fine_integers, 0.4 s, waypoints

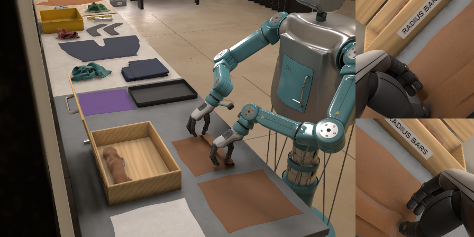R 503 -99 884, 1 0 -100, 100 -2 1, 23, tips 15 28 124, 21 66 126, 4 66 125. L 500 118 883, 1 0 -100, -100 3 -1, 24, tips 15 -27 124, 21 -67 125, 4 -66 125. Base. Camera 1075 1196 1736, -30 -82 -48, -94 34 0
50264,-9867,88421,22406,21887,179,2312,1481,2763,12439,2116,6584,12561,418,6567,12538,50034,11782,88286,-21848,22434,-105,2410,1515,-2741,12425,2136,-6655,12537,425,-6646,12506,0,0,0

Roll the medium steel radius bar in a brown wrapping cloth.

52494,-9942,88209,22104,22107,258,3743,1474,1827,12437,2119,7518,12562,415,7457,12537,52175,11714,88050,-22199,22101,-81,3923,1508,-1784,12424,2140,-7540,12546,424,-7622,12514,-3,8,-2
